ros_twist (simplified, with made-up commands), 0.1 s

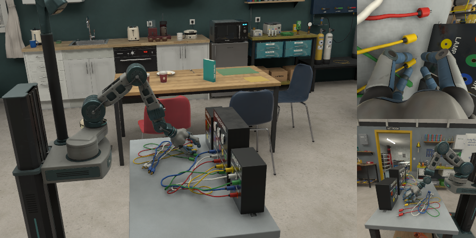R 609 252 29, 72 22 -66, 66 -54 53, 36, tips 0 -27 157, 28 0 158, 0 28 158, -27 0 157. Base. Camera 348 -1524 862, 9 93 -35, 99 -11 -3

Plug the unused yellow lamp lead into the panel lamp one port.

twist: {linear: {x: -0.002, y: 0.002, z: -0.013}, angular: {x: 0.00, y: 0.00, z: 0.00}}
gripper: {position: 0.017}
thumb: {thumb_x: 0.000, thumb_y: 0.053, thumb_z: -0.001}
index: {index_x: -0.060, index_y: 0.000, index_z: 0.000}
middle: {middle_x: 0.000, middle_y: -0.060, middle_z: 0.000}
ring: {ring_x: 0.063, ring_y: 0.000, ring_z: -0.001}
cmd_vel: {linear: {x: 0.000, y: 0.000}, angular: {z: 0.00}}
